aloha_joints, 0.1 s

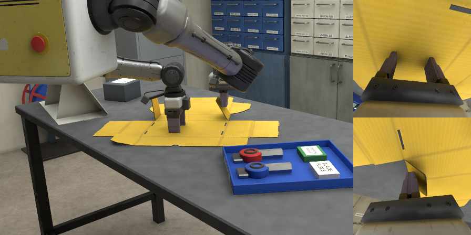R joints 51 28 -51 69 52 -92 20, 618 -257 60, 0 0 -100, -15 99 0, 0. L joints 61 -5 -91 66 63 -80 -9, 479 -130 15, 0 0 -100, 99 13 0, 66. Torso joints 381. Base. Camera -908 -695 484, 89 36 -28, 36 -93 -7
[1.062, -0.095, -1.591, 1.146, 1.093, -1.394, -0.149, 0.70, 0.886, 0.489, -0.888, 1.205, 0.908, -1.613, 0.343, 0.00, 0.381, 0.000, 0.000, 0.000]

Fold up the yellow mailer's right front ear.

[1.052, -0.091, -1.598, 1.144, 1.086, -1.385, -0.150, 0.70, 0.822, 0.632, -0.840, 1.335, 0.953, -1.630, 0.316, 0.00, 0.380, 0.000, 0.000, 0.000]
